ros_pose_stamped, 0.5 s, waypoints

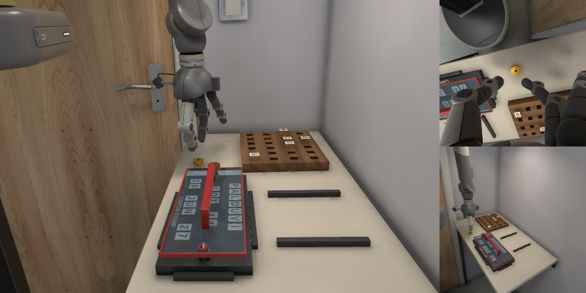R 404 187 80, 0 0 -100, 46 89 0, 36, tips 0 -31 176, 30 124 157, 0 29 178, -30 124 157. Camera 347 -590 354, 13 92 -36, 99 -16 -4
pose: {position: {x: 0.4038, y: 0.1874, z: 0.0798}, orientation: {x: 0.238, y: 0.971, z: -0.001, w: 0.000}}
gripper: {position: 0.0362}
thumb: {thumb_x: 0.0000, thumb_y: -0.0309, thumb_z: 0.1758}
index: {index_x: 0.0303, index_y: 0.1245, index_z: 0.1572}
middle: {middle_x: 0.0000, middle_y: 0.0286, middle_z: 0.1777}
ring: {ring_x: -0.0303, ring_y: 0.1244, ring_z: 0.1567}

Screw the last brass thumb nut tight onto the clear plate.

pose: {position: {x: 0.4025, y: 0.1983, z: 0.0276}, orientation: {x: 0.299, y: 0.954, z: 0.001, w: -0.001}}
gripper: {position: 0.0364}
thumb: {thumb_x: 0.0000, thumb_y: -0.0311, thumb_z: 0.1757}
index: {index_x: 0.0303, index_y: 0.1244, index_z: 0.1575}
middle: {middle_x: 0.0000, middle_y: 0.0283, middle_z: 0.1778}
ring: {ring_x: -0.0303, ring_y: 0.1242, ring_z: 0.1567}
